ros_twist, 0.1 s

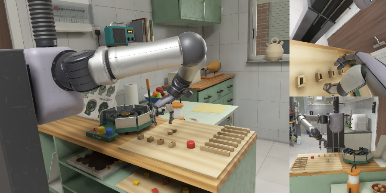R 400 -162 105, -1 1 -100, -64 77 1, 45, tips 13 10 104, 20 68 105, 5 67 105, -8 34 55. Base. Camera -286 -678 390, 74 65 -20, 65 -76 -8

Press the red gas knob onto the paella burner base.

twist: {linear: {x: 0.059, y: -0.215, z: -0.076}, angular: {x: 0.01, y: -0.02, z: -0.34}}
gripper: {position: 0.044}
thumb: {thumb_x: 0.000, thumb_y: 0.000, thumb_z: 0.000}
index: {index_x: 0.000, index_y: 0.000, index_z: 0.000}
middle: {middle_x: 0.000, middle_y: 0.000, middle_z: 0.000}
ring: {ring_x: 0.000, ring_y: 0.000, ring_z: 0.000}
cmd_vel: {linear: {x: 0.000, y: 0.000}, angular: {z: 0.00}}
